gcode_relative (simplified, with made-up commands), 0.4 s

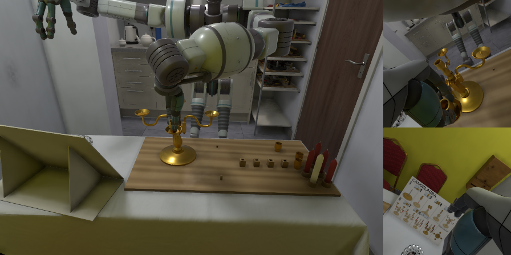R 604 -510 486, 0 0 -100, 100 0 0, 119, tips 21 -14 152, 30 130 154, 6 130 155. L 756 -64 234, -3 -2 -100, 96 29 -3, 17, tips 22 -39 152, 34 -74 154, 8 -78 154. Base. Camera 1419 96 565, -88 -13 -46, -16 99 1

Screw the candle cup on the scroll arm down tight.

T2 G91 G1 X0.2 Y-0.6 Z0.8 A-1.1 B0.0 C-41.3 S1.7
